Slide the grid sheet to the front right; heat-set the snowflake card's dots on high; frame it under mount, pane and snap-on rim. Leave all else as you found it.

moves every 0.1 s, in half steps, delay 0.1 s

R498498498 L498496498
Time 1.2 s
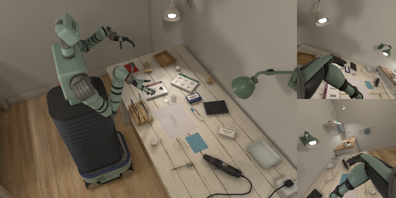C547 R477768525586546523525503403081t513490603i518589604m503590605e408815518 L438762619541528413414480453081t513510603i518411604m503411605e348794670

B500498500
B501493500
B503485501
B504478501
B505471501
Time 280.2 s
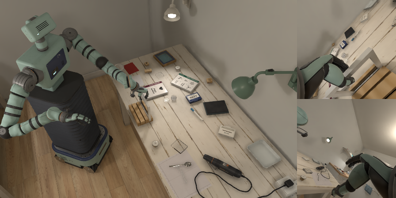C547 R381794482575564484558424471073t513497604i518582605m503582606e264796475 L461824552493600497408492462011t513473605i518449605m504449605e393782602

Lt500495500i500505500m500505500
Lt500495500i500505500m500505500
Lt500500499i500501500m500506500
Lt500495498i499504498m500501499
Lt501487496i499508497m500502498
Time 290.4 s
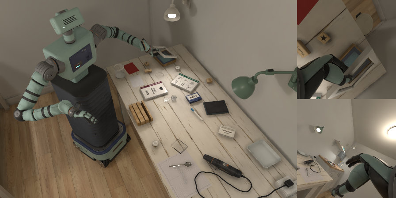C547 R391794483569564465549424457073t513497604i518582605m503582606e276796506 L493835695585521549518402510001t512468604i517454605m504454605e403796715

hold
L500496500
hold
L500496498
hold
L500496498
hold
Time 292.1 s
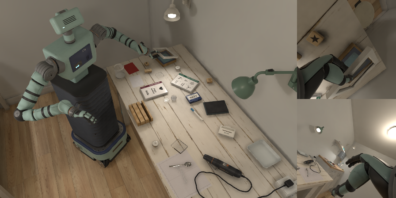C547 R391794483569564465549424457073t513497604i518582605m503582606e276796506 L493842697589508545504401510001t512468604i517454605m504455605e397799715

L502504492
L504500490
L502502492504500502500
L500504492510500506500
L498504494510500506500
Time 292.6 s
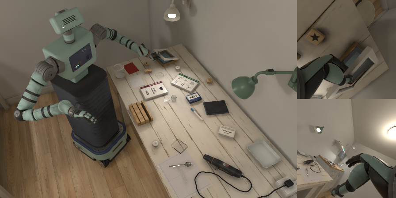C547 R391794483569564465549424457073t513497604i518582605m503582606e276796506 L493844695589509545506400508001t512468604i517454605m504454605e399801713

L494500496506500502500
L492498498
L492496498
L496496498500500500500
L498498500
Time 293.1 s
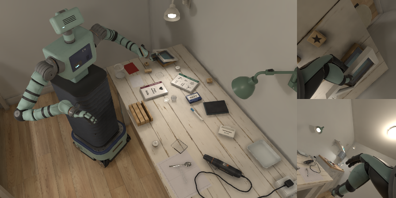C547 R391794483569564465549424457073t513497604i518582605m503582606e276796506 L492845694589509545508400504001t512468604i517454605m504454605e399802712

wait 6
L498496500
hold
hold
Lt500490497i500505498m500503499
Lt500499500i500501500m500501500
Lt500501500i500499500m500499500
Lt500501500i500498500m500498500
L498498502t500501500i500498500m500497500
Lt500502500i500497500m500497500
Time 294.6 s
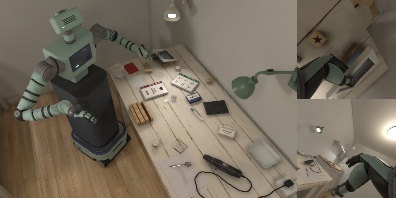C547 R391794483569564465549424457073t513497604i518582605m503582606e276796506 L492845694589509545508400504006t512471605i517452605m504453605e399802712

Lt500507500i500492500m500492500
Li500492500
Li501495500
hold
hold
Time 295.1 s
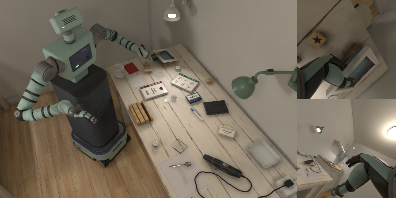C547 R391794483569564465549424457073t513497604i518582605m503582606e276796506 L492845694589509545508400504021t512477605i518444605m504444605e399801712

hold
L500496500498500504500
L500498500496500510500
L502500502491498516500
L504500504487496524500
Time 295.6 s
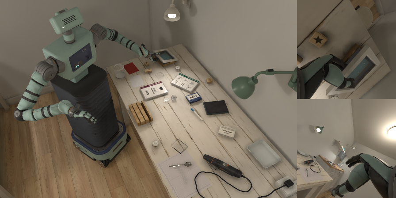C547 R391794483569564465549424457073t513497604i518582605m503582606e276796506 L492845694588517545515401507021t512478605i518444605m504444605e401800713

L504500504483496529500
L506500504481496531500
L504500502483498531500
L502500502485498528500
L498500500489498520500
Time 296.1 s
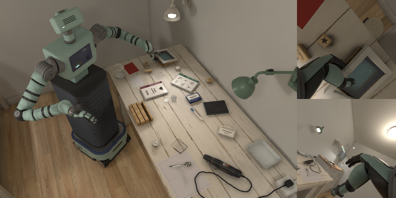C547 R391794483569564465549424457073t513497604i518582605m503582606e276796506 L493847695577547543541412523021t512478605i518444605m504444605e409795714

L492502498494498512500
L488502494496498506500
L484502491
L482506491e488510498
L486510494500500502500e490512496
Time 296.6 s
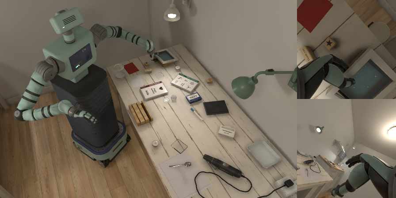C547 R391794483569564465549424457073t513497604i518582605m503582606e276796506 L490849693574553542546415526021t512478605i518444605m504444605e409795714

L490512496
L492514498498500504500
L490510496496500506500
L484504491494500512500
L482496491492500514500
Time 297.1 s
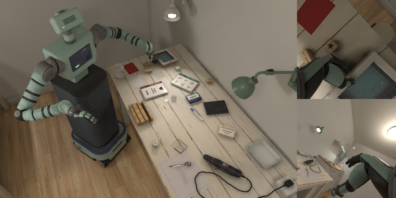C547 R391794483569564465549424457073t513497604i518582605m503582606e276796506 L487853691571558540551419529021t512478605i518444605m504444605e408796713

L484488491494500512500
L486478494496500508500
L490464496
L494458498
L496466500
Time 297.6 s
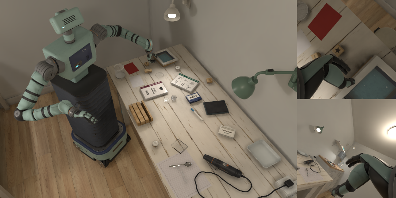C547 R391794483569564465549424457073t513497604i518582605m503582606e276796506 L484847689567564538555423532021t512478605i518444605m504444605e409791716

L496478500
hold
hold
hold
L512496512496500506500t501496499i500501500m500501500e508502496
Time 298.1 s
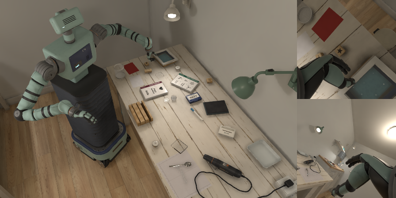C547 R391794483569564465549424457073t513497604i518582605m503582606e276796506 L484844689567564538555423532021t512478605i518444605m504444605e410789717

L523496527492500514500t501492498i500504499m500502499e518498495
L535498539489500520500t500494500i500505500m500505500
L542498547489500522500
L542498549487502522500t500498500i500504500m500504500
L539502543487502522500t500496500i500505500m500505500
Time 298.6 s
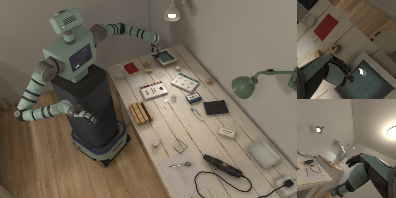C547 R391794483569564465549424457073t513497604i518582605m503582606e276796506 L493845700554579530568438539009t513471604i518449605m504449605e419787714

L519514525494500514500t500496500i500505500m500505500
L500526506498500504500i500505500m500505500
L488522496500500500500t500496500i500505500m500505500
L482510493t500496500i500505500m500505500
L480504491t500499499i500502499m500499500
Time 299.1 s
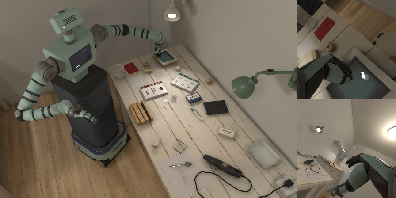C547 R391794483569564465549424457073t513497604i518582605m503582606e276796506 L494850702549583527572444541000t513466605i518456606m504459605e422789711

L482500491t500494498i499505498m499500500
L486498494t501489497i499508497m500503499
Lt501491497i500505498m500502499
L500496502t501495498i500501499m500500501
L506492506t501495499
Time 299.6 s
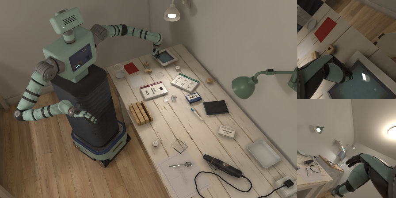C547 R391794483569564465549424457073t513497604i518582605m503582606e276796506 L492851701549583527572444541000t512466604i518460605m504459604e421789712

L508482504t501495499
L506470502
L500466496502500496500t501497498i501499500m500499499
L494468488504500492500t501499499i501496501m500498500e488494510
L489476476509500484500t501506500i501489501m500491501
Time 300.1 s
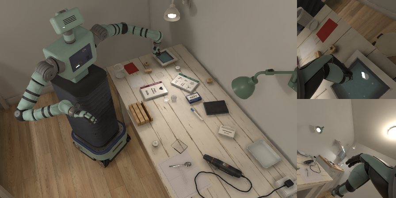C547 R391794483569564465549424457073t513497604i518582605m503582606e276796506 L493845700551581529571441540000t512467604i518459605m503458605e420786714

L489482468513500478500t500502500i501492502m500496501
L491488470511500480500t500506500i500491500m500493500
L493492478506500486500t500505500i500494499m500495499
L494494490504500492500
L498496498t501502500i499498499m500497500
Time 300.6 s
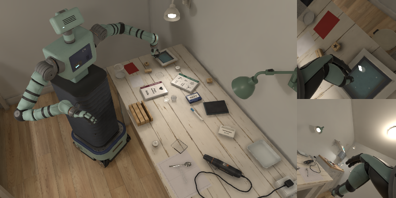C547 R391794483569564465549424457073t513497604i518582605m503582606e276796506 L492842694563570535561428534012t512473604i518448605m503449605e416787716

hold
hold
hold
L514498508t500499500i500501500m500501500
L531500519t500496499
L547502528498498500500t500498500m500502500
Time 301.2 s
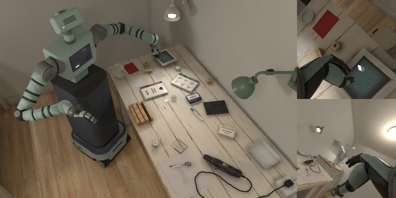C547 R391794483569564465549424457073t513497604i518582605m503582606e276796506 L494842695563570535561428534013t513473604i517448605m503448605e418787714

L557504534t500498500m500501500
L561504536500500500500t501493498i500504499m500502499
L561504536500500500500t500497500i500503500m500504500
L557504534500500500500i500503501
L549504530i500502501
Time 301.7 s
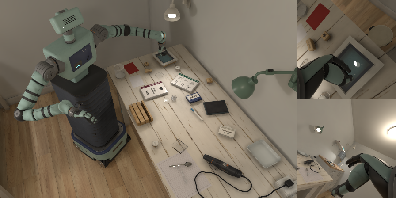C547 R391794483569564465549424457073t513497604i518582605m503582606e276796506 L511844705561571535561430536004t513468604i517451605m503451605e431788705

L533512521t500499500i500501500
L520520511t501491498i500505498m500503499
L508518506t500499500i500502500m500501500
L502510504t500493498i500506499m500503499
L500502502t499504501i500499501m500499501
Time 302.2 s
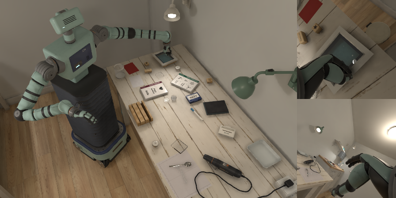C547 R391794483569564465549424457073t513497604i518582605m503582606e276796506 L518849709561571535561429535000t513465604i518454605m503454605e436789699

L500498500500500500500
hold
hold
L498498500
L496506500
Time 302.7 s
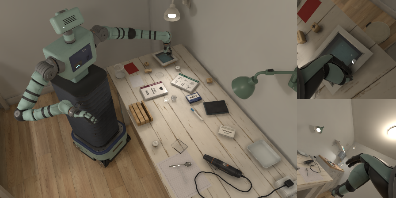C547 R391794483569564465549424457073t513497604i518582605m503582606e276796506 L518850709561571535562429535002t512468604i518453606m503453606e437790699

L496512498
L498512498m500499500
hold
L500506502m500495502
L500506502i501495501m500493503
L500508502i501494501m500492503
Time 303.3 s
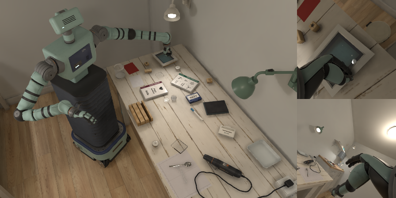C547 R391794483569564465549424457073t513497604i518582605m503582606e276796506 L518851709562571535561429535000t512468604i517457604m504458603e437790698

Li501493502m500491504
L500508502i501492503m499490505
Li501491503m499489505
Lm499488505
Li501490503m499487506
Li501489503m499486506
L500510502i501488503m499485506
L500500502m499484506
L496494498i501488504m499483506
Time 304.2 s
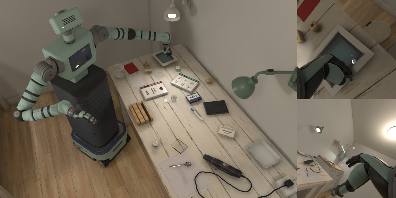C547 R390794483569564465549424457073t513497604i518582605m503582606e276796506 L518851709562571535561429535001t512468604i518454605m504455604e437790698

L486492496t500501500i500488503m499484505
L472480487m499486504
L457466479500500498500t500503500i500490501m500488502
L437458468502500496500t501506500i500500499m500500498
L419458457502500496500t501503500i500506498m501508497
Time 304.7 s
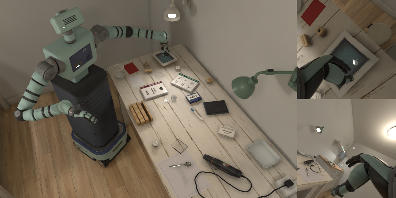C547 R391794483569564465549424457073t513497604i518582605m503582606e276796506 L509844704563569536560428534018t512471604i518442607m503439608e427788708

L414460453502500496500t500507500i500501498m501504497
L414462451502500496500t500503500i500501499m500503498e447478540
L414464451502500496500t500508500i500493500m500495499e451480534
L414464453502500494500t500503500i500498500m500498500e457474531
L416462453504500496500t500507500i500493500m500493500e465472527
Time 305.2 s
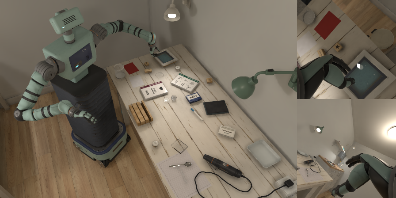C547 R391794483569564465549424457073t513497604i518582605m503582606e276796506 L486834690567564537556423532024t513479604i518442606m503442605e412781720

L418462453502498496500t500502500i500498500m500498500
L433472462502498498500t500507500i500493500m500494500
L455480474502500498500t500511500i500490500m500490500
L476488487t500510500
L492494498
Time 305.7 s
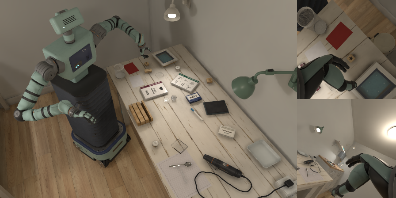C547 R391794483569564465549424457073t513497604i518582605m503582606e276796506 L470828682569561539553421531046t512490605i518431606m503431606e408776723

hold
hold
hold
hold
hold
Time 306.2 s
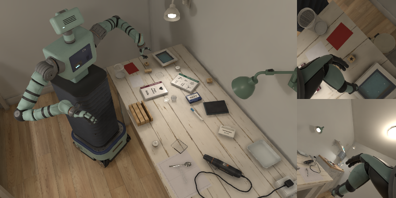C547 R391794483569564465549424457073t513497604i518582605m503582606e276796506 L470828682568562539553421531050t512492604i518430605m503429605e408776723

hold
hold
hold
hold
hold
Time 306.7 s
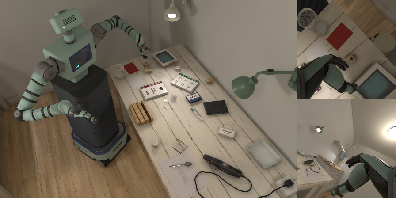C547 R391794483569564465549424457073t513497604i518582605m503582606e276796506 L470828682568562539554421531050t512492604i518430605m503429605e408776724

done
